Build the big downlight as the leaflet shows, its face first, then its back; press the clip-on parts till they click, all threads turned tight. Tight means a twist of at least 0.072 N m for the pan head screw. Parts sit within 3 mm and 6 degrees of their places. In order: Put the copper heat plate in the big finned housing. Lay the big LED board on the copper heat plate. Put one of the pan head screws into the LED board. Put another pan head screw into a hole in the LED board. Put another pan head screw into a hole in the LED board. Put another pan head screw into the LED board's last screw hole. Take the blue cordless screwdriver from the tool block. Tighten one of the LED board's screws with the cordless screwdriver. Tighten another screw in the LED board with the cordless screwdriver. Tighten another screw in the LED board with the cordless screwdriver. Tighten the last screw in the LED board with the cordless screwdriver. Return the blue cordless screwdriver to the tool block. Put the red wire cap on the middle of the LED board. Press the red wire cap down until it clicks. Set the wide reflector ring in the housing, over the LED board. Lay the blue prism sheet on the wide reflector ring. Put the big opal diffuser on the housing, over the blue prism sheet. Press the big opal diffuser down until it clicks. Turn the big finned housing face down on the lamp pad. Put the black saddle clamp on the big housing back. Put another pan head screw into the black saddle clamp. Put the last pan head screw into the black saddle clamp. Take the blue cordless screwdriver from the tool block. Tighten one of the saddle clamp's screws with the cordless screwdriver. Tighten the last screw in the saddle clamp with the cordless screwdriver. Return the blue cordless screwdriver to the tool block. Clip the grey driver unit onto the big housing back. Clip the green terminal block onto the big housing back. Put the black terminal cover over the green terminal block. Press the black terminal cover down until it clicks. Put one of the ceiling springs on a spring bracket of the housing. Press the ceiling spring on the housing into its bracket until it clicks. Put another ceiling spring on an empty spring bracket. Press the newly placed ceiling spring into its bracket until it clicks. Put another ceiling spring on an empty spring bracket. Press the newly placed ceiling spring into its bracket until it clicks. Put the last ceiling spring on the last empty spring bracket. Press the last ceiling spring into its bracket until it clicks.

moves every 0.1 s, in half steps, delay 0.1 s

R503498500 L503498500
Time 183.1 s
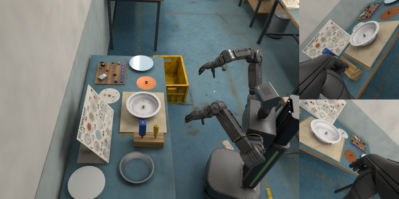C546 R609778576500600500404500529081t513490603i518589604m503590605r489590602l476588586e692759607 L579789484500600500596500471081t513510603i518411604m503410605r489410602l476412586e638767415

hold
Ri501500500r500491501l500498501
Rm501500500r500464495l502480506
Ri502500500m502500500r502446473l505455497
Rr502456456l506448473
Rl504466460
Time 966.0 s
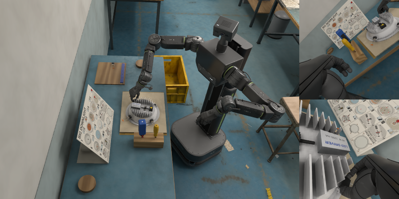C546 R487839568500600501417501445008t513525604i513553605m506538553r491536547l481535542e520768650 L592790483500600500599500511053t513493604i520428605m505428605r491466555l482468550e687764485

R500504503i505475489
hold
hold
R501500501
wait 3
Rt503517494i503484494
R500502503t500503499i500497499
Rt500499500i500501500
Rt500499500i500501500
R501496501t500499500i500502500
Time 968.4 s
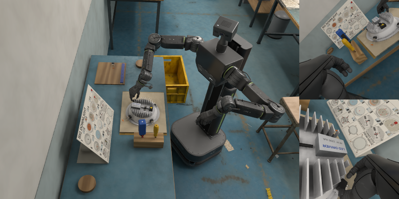C546 R487835568500600501417501445013t513522604i513558605m505537562r492534555l482532550e520767651 L592790483500600500599500511053t513493604i520428605m505428605r491466555l482468550e687764485

Rt500503500
Rt500503500i500496500
Rt500503500i500496500
Rt499503500
Rt499503500i500496500
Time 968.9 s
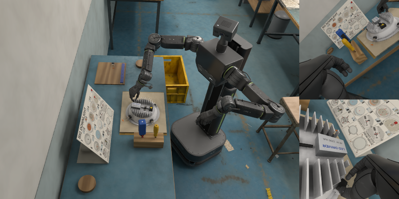C546 R487835568500600501417501445007t513526604i513554605m505537562r492534555l482532550e520767651 L592790483500600500599500511053t513493604i520428605m505428605r491466555l482468550e687764485

Rt499503500i500496500
Rt500503500i500496500
Rt500501500i500498500
Rt501511497i502490497m500500499r500500499l501501498
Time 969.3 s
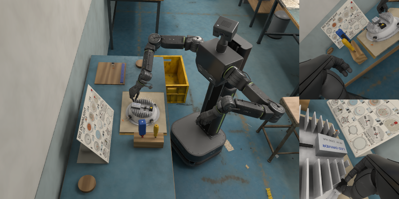C546 R487835568500600501417501445001t512529604i513549605m505537562r492534555l482532550e520767651 L592790483500600500599500511053t513493604i520428605m505428605r491466555l482468550e687764485

Rt500501500i500499500m500500501r500499500l501501500
Rt501505498i501494498m500500499r500500499l500500499
Rt501504499i501495499m500500498r500500499l500500499
Rt500498501i500502501m500500501r500500501l500500501
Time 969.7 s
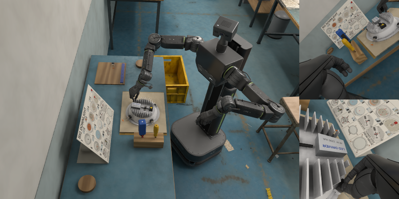C546 R487835568500600501417501445000t513534603i514545604m505537562r492534555l482533550e520767651 L592790483500600500599500511053t513493604i520428605m505428605r491466555l482468550e687764485

Rt500504499i500496499m500500501r500500501l501500500
Rt500497501i499504501l500500501
Ri499503501
Rt500497501
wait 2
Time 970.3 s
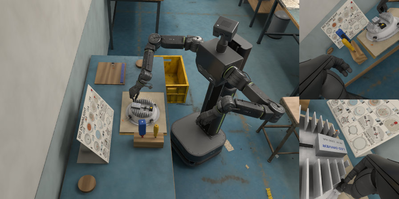C546 R487835568500600501417501445000t513531604i514547605m505537562r492534555l482533550e520767651 L592790483500600500599500511053t513493604i520428605m505428605r491466555l482468550e687764485

R499504501
R500508503
R501512501i500502500
R501516501
R501518501
R501522501i500503501
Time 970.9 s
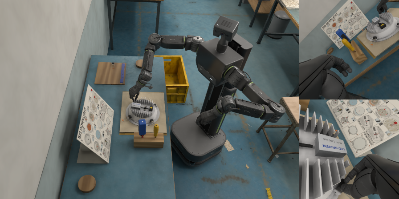C546 R487836568499600501417500445000t513531604i514547605m505537562r492534555l482533550e520767651 L592790483500600500599500511053t513493604i520428605m505428605r491466555l482468550e687764485

R500524503t500503499i500498499
R500526503t501509497i501492497m500500498r500500498l501500498
Rt502515494i503487494m500500497
R500524503500500500500t503520492i503484492r500500497
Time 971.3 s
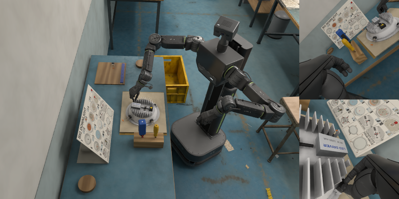C546 R487836568500600501417500445000t512533603i515541603m505537561r492534554l482533549e520768651 L593790483500600500599500511053t513493604i520428605m505428605r491466555l482468550e687764485

Rt503520491i502486492m500500497l501500498
Rt504522490i502485491r500500498
Ri502485492m500500497r500500498l500500498
Rt505521491i502486493r500500498l500500498
R496504501t505520491i502487493m500500497r500500498l500500498
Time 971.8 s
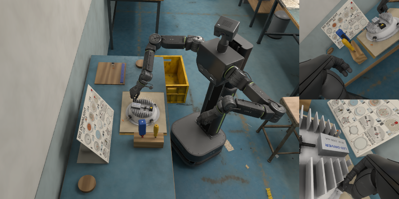C546 R488836567500600501417500444000t510534603i515539602m505537557r492534551l482533546e520768651 L593790483500600500599500511053t513493604i520428605m505428605r491466555l482468550e687764485

Rt505521491r500500498l500500498
Ri503487492m500500498r500500498
Rt505519490m500500498r500501498l500501499
Ri503488493m500501498l500501499
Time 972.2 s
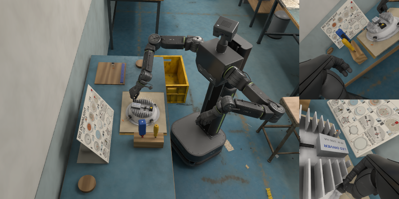C546 R487836567500600501417500445000t509535602i515539602m505537554r492534549l482533544e520768651 L592790483501600500599499511053t513493604i520428605m505428605r491466555l482468550e687764485

Rt503492502i499513504m500500503r500500503l500500502
R500500503t503487502i499516504m500499509r500499507l500499506
R500496506
R500494506t502491502i499512503r500501503
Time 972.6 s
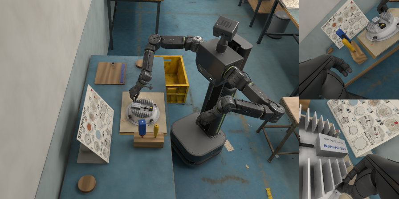C546 R487836567500600501417500445002t511527603i514548604m505536561r492533554l482533549e520768651 L592790483500600500599500511053t513493604i520428605m505428605r491466555l482468550e687764485

R500490506t501497501i499510502r500500501
R500482503t501500501i499504501r500500501
R501474504t501500500
R490478527501502501500t500495500i499506500
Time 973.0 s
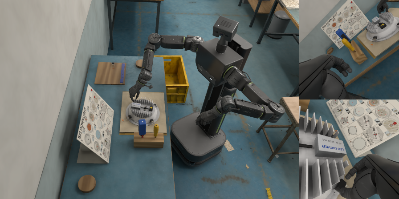C546 R487834568500600501417500445010t512524605i513557607m505536562r492533555l482533550e520767652 L592790483500600500599499511053t513493604i520428605m505428605r491466555l482468550e687764485

R473488561506506503500t500491500i499509500
R458498593508510506500t500492500i499508499e509488557
R446504616513512507500
R444506627514514508500i500501499
